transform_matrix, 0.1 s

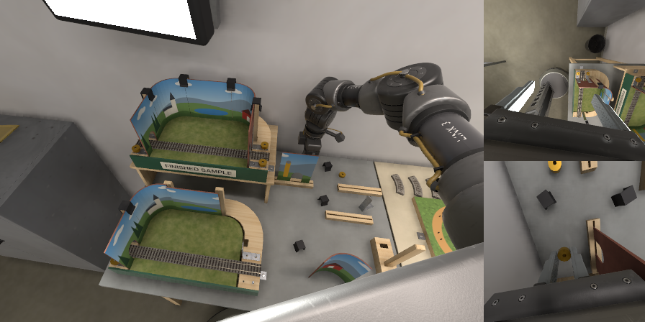R 608 -390 84, 1 0 -100, -94 35 0, 24. L 330 400 498, 0 -1 -100, 82 -57 0, 110. Base. Head -14 52. Camera 123 -18 770, 60 -15 -79, -24 -97 0
right matrix: -0.353 -0.936 0.005 0.608 -0.936 0.353 0.002 -0.390 -0.003 -0.004 -1.000 0.084; gripper: 0.024
left matrix: 0.573 0.820 0.000 0.330 0.820 -0.573 -0.005 0.400 -0.004 0.003 -1.000 0.498; gripper: 0.110
base: 0.000 0.000 0.000
head: -0.245 0.907

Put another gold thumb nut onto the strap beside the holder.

right matrix: -0.353 -0.936 0.003 0.608 -0.936 0.353 0.003 -0.390 -0.004 -0.001 -1.000 0.101; gripper: 0.000
